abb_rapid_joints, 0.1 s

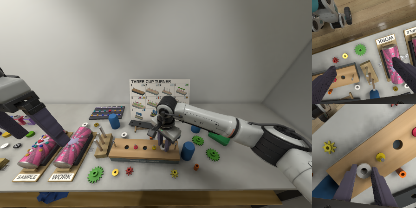R joints 73 8 -82 86 -108 94 -66, 440 23 84, 1 0 -100, 61 79 1, 32. L joints 134 84 -96 129 -61 115 -129, 269 351 327, 0 0 -100, 0 100 0, 128. Torso joints 390. Base. Head 10 38. Camera 155 14 572, 78 13 -61, 17 -99 0
T_ROB_R: MoveAbsJ [73.1,7.7,-82.0,85.6,-107.7,93.9,-66.4], vmax, fine, tool0;
T_ROB_R: g_MoveTo 32.4;
T_ROB_L: MoveAbsJ [134.0,84.2,-96.3,128.9,-61.1,115.4,-128.8], vmax, fine, tool0;
T_ROB_L: g_MoveTo 128.0;
Set_torso [389.7];
Set_base [0.0,0.0,0.0];
Set_head [9.6,37.9];

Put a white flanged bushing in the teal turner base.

T_ROB_R: MoveAbsJ [72.7,7.7,-82.4,85.3,-108.0,93.4,-66.6], vmax, fine, tool0;
T_ROB_R: g_MoveTo 22.4;
T_ROB_L: MoveAbsJ [134.0,84.1,-96.4,128.8,-61.1,115.4,-128.9], vmax, fine, tool0;
Set_head [9.4,38.0];
